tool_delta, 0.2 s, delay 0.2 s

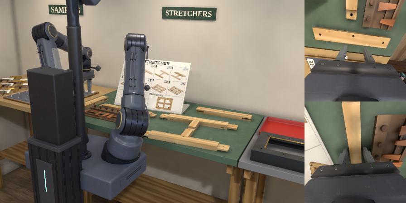R -92 544 1570, 0 100 0, -44 0 -90, 48. L -376 471 1686, 0 100 0, -44 0 -90, 50. Base. Camera 560, 1 30 95, 100 -2 0

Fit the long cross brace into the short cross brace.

R500500498500500500476 L500500500 B500500500
